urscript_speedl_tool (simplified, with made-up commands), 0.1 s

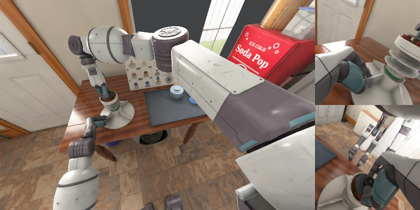R -298 440 438, 1 100 0, 38 -1 -93, 13, tips 24 34 133, 26 81 135, 9 53 89. L -343 610 369, 41 59 69, 86 0 -51, 0, tips 22 -44 153, 29 -65 154, 6 -65 154. Base. Head -17 51. Camera 1404, 0 78 63, 100 0 0

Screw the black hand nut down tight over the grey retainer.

right: speedl(in_tool([0.000, 0.000, 0.000, 0.01, 0.02, 1.33]), a=5)
right: rq_move(255)
right: set_thumb([0.000, 0.000, 0.000])
right: set_index([0.006, -0.011, -0.006])
right: set_middle([0.000, -0.003, -0.015])
left: speedl(in_tool([0.000, 0.000, 0.000, 0.00, 0.00, 0.00]), a=5)
left: rq_move(255)
left: set_thumb([0.000, 0.000, 0.000])
left: set_index([0.000, 0.000, 0.000])
left: set_middle([0.000, 0.000, 0.000])
set_base([0.000, 0.000, 0.00])
set_head([0.00, 0.00])
